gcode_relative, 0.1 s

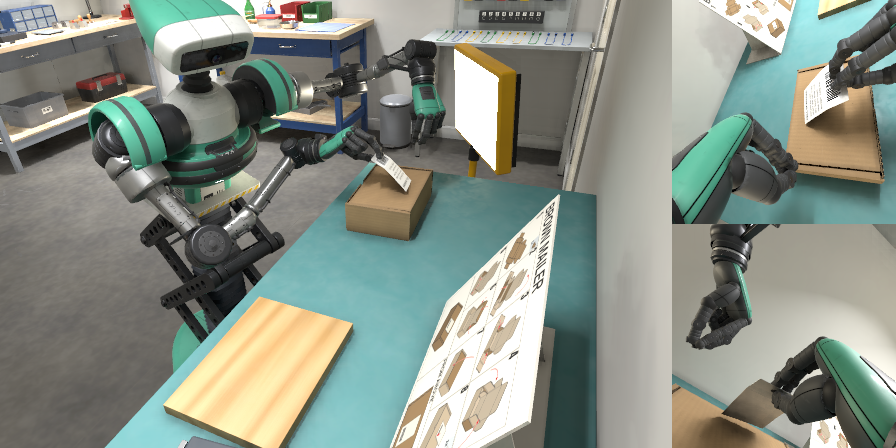R 438 223 152, 86 29 -41, 39 14 91, 0, tips 15 39 124, 24 49 125, 6 52 125, -10 43 56, -22 42 51. L 461 361 151, -12 0 -99, -78 62 10, 0, tips 14 -36 123, 22 -45 124, 6 -48 125, -10 -41 60, -22 -40 55. Base. Camera 1074 -627 616, -58 62 -53, 75 66 -5

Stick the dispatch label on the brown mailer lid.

T1 G91 G1 X3.4 Y1.9 Z-4.4 A0.0 B0.0 C-0.5 S0.0
T2 G91 G1 X0.0 Y0.0 Z0.0 A0.0 B0.0 C0.0 S0.3
